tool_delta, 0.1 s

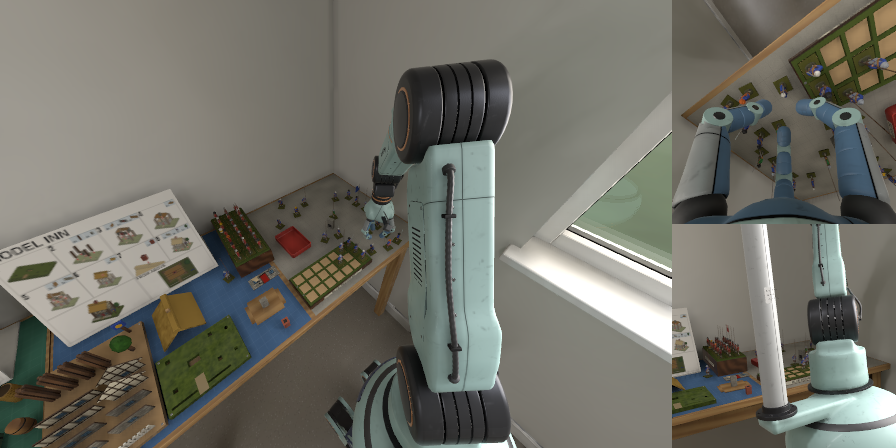R 136 586 527, -1 100 -1, -92 0 39, 33, tips 0 -24 146, 21 12 146, -22 12 146. Base. Head -41 46. Camera 698, 0 72 70, 100 0 0

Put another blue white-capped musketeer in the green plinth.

R498500505500499506501t500500500i500500500m499500500 B500500500
